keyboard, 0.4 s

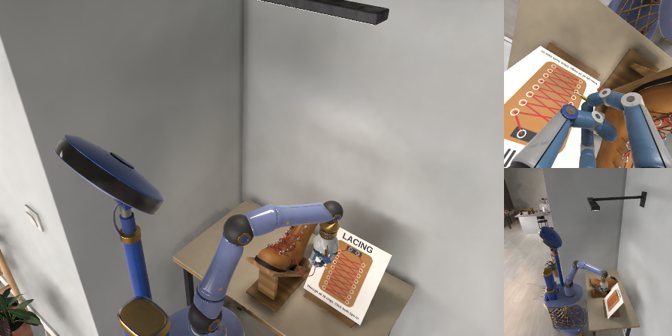R 282 1144 1026, 0 100 -1, -78 1 62, 13, tips 0 28 100, 9 2 135, -6 2 135. Base. Camera 2174, 1 57 82, 100 -2 0

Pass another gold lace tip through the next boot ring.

> a39 r9 w59 x13
